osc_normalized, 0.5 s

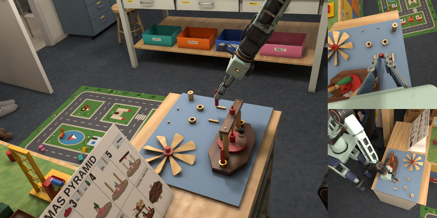R 595 -55 119, 46 12 -88, 25 -97 0, 13. Camera 165 797 788, 52 -61 -60, -82 -55 -14

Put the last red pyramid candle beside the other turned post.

[-0.343, 0.017, 0.049, -0.003, -0.001, 0.588, 1.00]
